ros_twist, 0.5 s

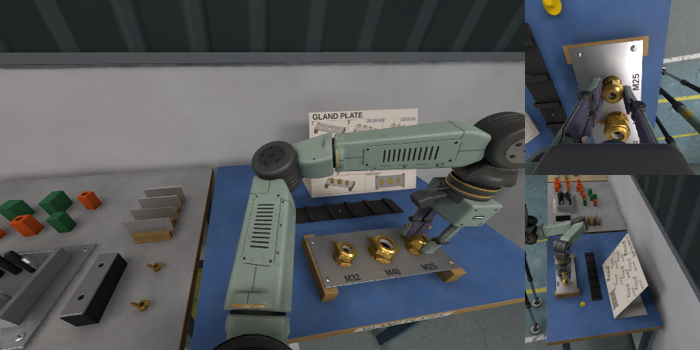R 437 -411 967, 0 0 -100, -99 11 0, 31. Base. Camera 243 -11 1323, 81 -11 -58, -13 -99 0

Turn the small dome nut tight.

twist: {linear: {x: 0.000, y: 0.000, z: 0.000}, angular: {x: 0.00, y: 0.00, z: 0.20}}
gripper: {position: 0.042}
cmd_vel: {linear: {x: 0.000, y: 0.000}, angular: {z: 0.000}}
